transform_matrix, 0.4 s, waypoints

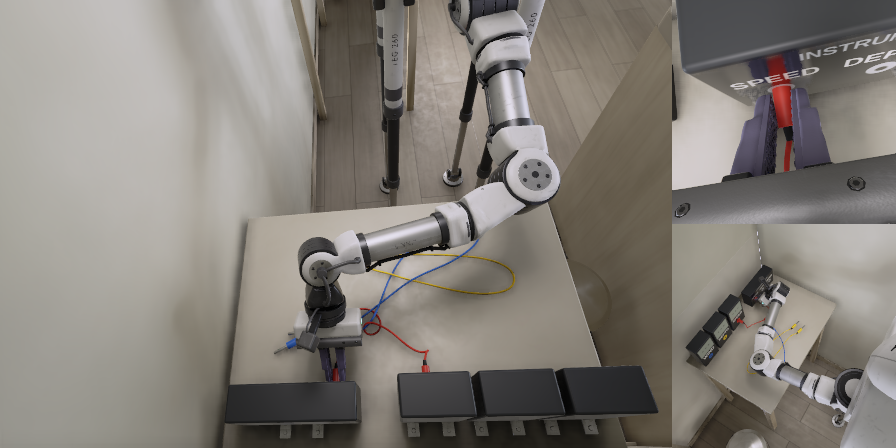R 842 -342 50, 65 -1 -76, -2 -100 0, 13. Base. Camera 949 -243 782, -49 -10 -87, 4 99 -14
matrix: 0.762 -0.023 0.647 0.842 -0.018 -1.000 -0.014 -0.342 0.647 -0.001 -0.762 0.050; gripper: 0.013
base: 0.000 0.000 0.000

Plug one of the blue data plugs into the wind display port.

matrix: 0.737 -0.262 0.623 0.811 -0.204 -0.965 -0.164 -0.351 0.644 -0.007 -0.765 0.080; gripper: 0.030
